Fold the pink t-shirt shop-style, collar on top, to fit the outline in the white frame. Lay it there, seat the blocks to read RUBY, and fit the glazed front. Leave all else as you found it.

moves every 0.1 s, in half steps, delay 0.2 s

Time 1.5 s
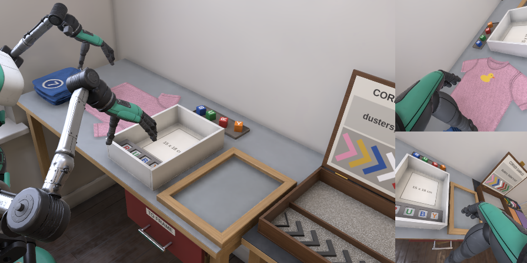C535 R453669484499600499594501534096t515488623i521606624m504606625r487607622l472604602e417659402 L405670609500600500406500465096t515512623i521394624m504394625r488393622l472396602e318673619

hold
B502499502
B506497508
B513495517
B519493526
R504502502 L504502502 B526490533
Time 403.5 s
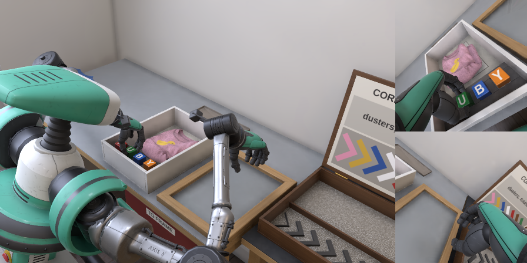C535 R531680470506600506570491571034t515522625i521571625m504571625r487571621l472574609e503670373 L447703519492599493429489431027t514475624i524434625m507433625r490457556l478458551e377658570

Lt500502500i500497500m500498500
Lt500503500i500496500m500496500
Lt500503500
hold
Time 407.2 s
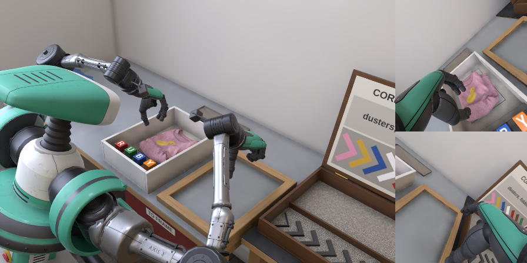C535 R531680470506600506570491571096t515488623i523606624m506606625r490539570l479539561e503670373 L465680529500600500424500435036t515478625i524428625m507428625r490460566l479461560e383651567

B496494492
Rr500501499 B490483478
B484472464
B480465454
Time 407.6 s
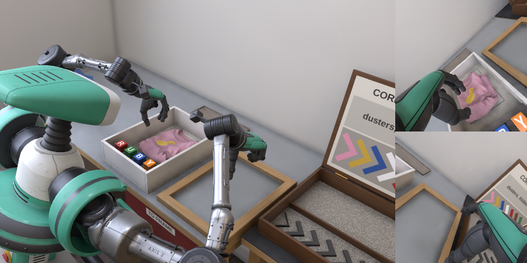C535 R532680465507600505572492569096t515488623i523605624m506606625r490540567l479539560e502670367 L468680525500600500422500437036t515478625i524428625m507428625r490460566l479461560e387651564

B478463451
B479465455
B484473465
B491485479
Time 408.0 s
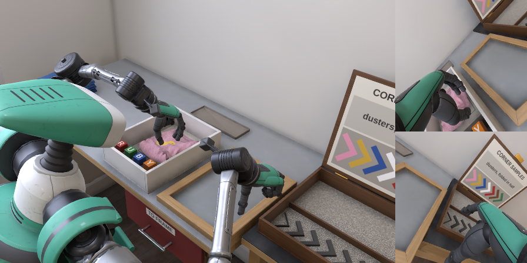C535 R537680428507600505580491559096t515488623i523605624m506606625r490540566l479539560e495670337 L481680496499600501415500448036t515478625i524428625m507428625r490460566l479461560e406651547

hold
hold
hold
hold
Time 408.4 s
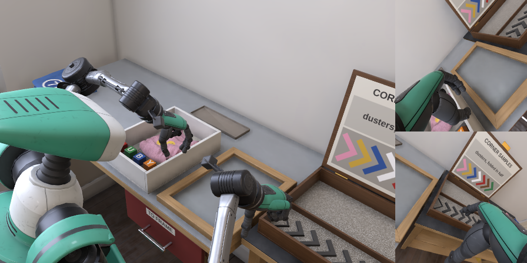C535 R537680419507600505582491556096t515488623i523605624m506606625r490540566l479539560e491670329 L484680489500600501413500451036t515478625i524428625m507428625r490460566l479461560e410651542

L500498494
hold
hold
hold
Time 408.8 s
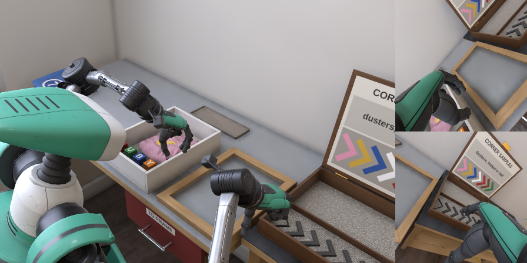C535 R538680418507600505582491556096t515488623i523605624m506606625r490540566l479539560e492670329 L484680488500600501413500451036t515478625i524428625m507428625r490460566l479461560e411651541

hold
Rt500501500i500499500m500499500 L500498500
R498500502500504500500t500506502i500494501m500494500 L506500506t500506500i500494500m500494500
R496500506500508500500t500512502i500489501m500488500 L513500513500498500500
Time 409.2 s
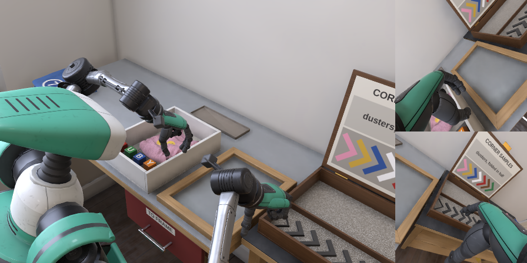C535 R538680418507600505582491556096t515488623i523604625m506606625r490540566l479539560e492670329 L484680489500600501413500451036t515478625i524428625m507428625r490460566l479461560e410651542

R495500510500512502500t500514501i501492499m500488500 L519500517
R495500510500514502500i501495498m500488500 L521500519500496500500
R493502512500516502500i500493499m500488500 L521500519
R493502512500516502500i500489500m500488500 L523500521500496500500
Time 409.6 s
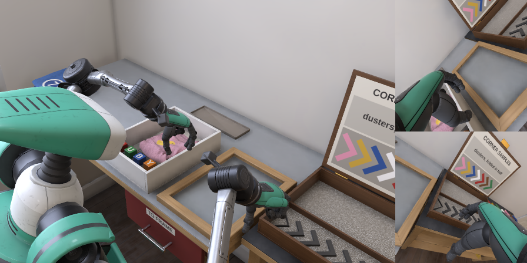C535 R537680420507600504586492550075t515502626i524592625m506592625r490540566l479539560e493669331 L487680492499600500414500450047t515484625i524423625m507422625r490460566l479461560e411652542

R493502512498516502500t500502498i500488500m500494500 L525500523
R493502512498518502500t500508500i500495500m500495500 L525502523500496500500
R491506514500520502500t500511500i500496500m500496500 L527504523498496500500
R491506514500520502500t500504500i500497500m500496499r500500499 L529504525498496500500
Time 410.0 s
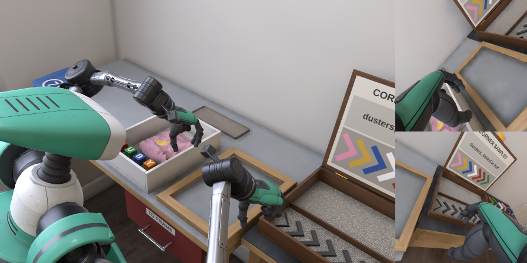C535 R535681423506600503592494540058t515507625i524580625m506581626r490540566l479539560e497668334 L492680496499600500415499448047t515484625i524423625m507422625r490460566l479461560e412653541

R491506514498520504500t501515498i499490499m500490498r500500497l500501498 L529504527500496500500
R491506514498520504500t500502500i500499500m501500500r499500500l500501500 L529502527500496500500e508500498
R491508514500522502500t500509499i500498500m500498500r499500500l501500500 L531504526500496500500e508498496
R491508514500522502500t499496501i501505501m500505501r500500501l500499501 L531504526500496500500
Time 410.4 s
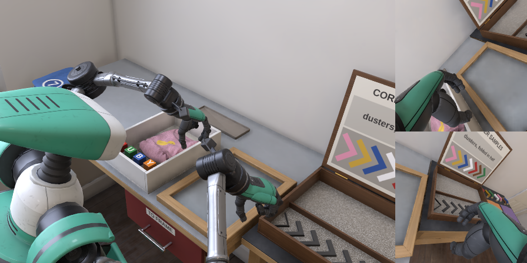C535 R533682425504600502596496526039t516520624i523573625m506573624r490540565l479540559e501667339 L498681502498600499416498445047t515484625i524423625m507422625r490460566l479461560e414654541

R491508514500522502500t500497500i500503500 L531506526500494500500
R491508516498524504500 L534508528500494500500
R491510516498524504500t500498500 L534508528500494500500
R491510516498524504500 L534508528
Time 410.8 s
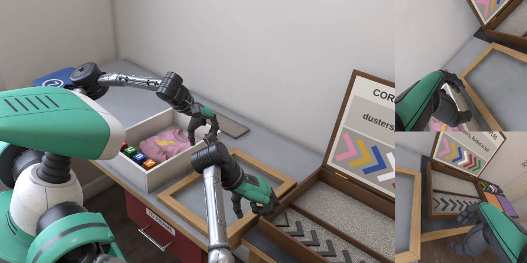C535 R532684428503600501599497510046t515517624i524577625m506578625r490540566l478539560e504665345 L505682507498600499418497442047t515484625i524423625m507422625r490460566l479461560e417654540

R491510514500524502500 L533508526500496498500
R491510514500524502500e511484527 L533508524500494500500
R491512514500524504500e507474526 L531508524500494500500
R491510512500524504500e505472526 L531508524500496500500e516500491
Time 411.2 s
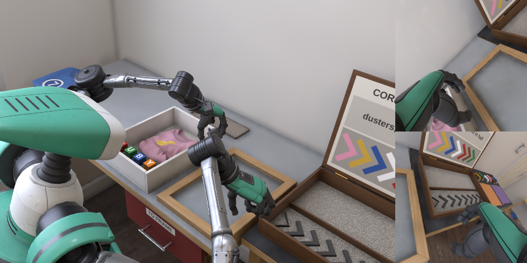C535 R530686431501600500600499493047t515516624i523577625m506578625r490540566l478539560e507664352 L512684513497600498420497439047t515484625i524423625m507422625r490460566l479461560e420656539

R491512512500524502500e505476526 L531510526500496500500e516502491
R491514512500524502500e503476524 L533508524500494500500e517502489
R491516512502524502500e501474524 L531512522e517502489
R491518512502522502500e501476524 L531516522498494500500
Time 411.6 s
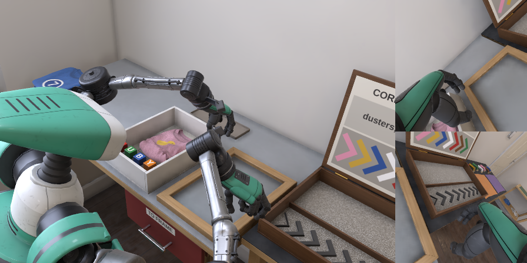C535 R528689434499600501597501476047t515516624i523577625m506578625r490540566l478539560e508658357 L518686518497600498422496437047t515484625i524423625m507422625r490460566l479461560e424656536

R491516512500522502500e501476524 L529514523
R491516512500522502500e499472522 L529518521500496500500
R491518511500522502500e499476522 L527522521500496500500
R493516510502522502500e497476524 L529522521500494500500
